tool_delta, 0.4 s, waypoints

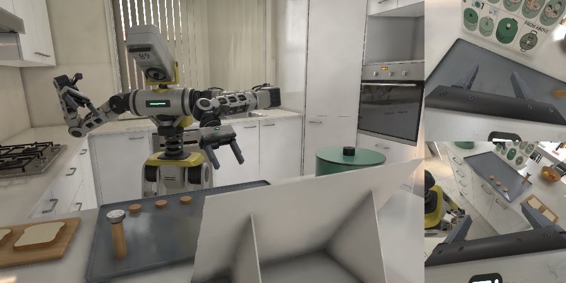R -532 121 1169, 66 56 -51, -32 -40 -86, 110. L 37 248 778, 35 66 -66, -88 0 -47, 72. Base. Camera 430, -1 23 97, 100 4 0

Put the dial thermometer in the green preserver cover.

R500500500 L487652493484501514500 B500500500
